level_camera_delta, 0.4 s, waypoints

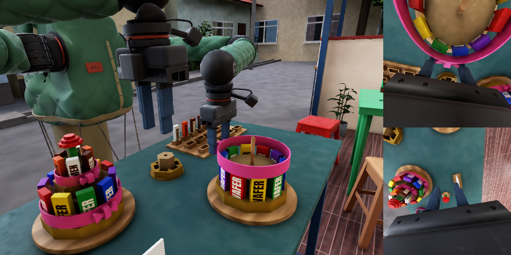R -62 124 369, 1 100 0, 78 -1 -62, 32. L 65 270 591, 1 100 0, -61 1 -79, 53. Base. Camera 391, -1 34 94, 100 4 0

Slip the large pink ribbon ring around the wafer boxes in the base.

R500500500 L500503500499500500490 B500500500
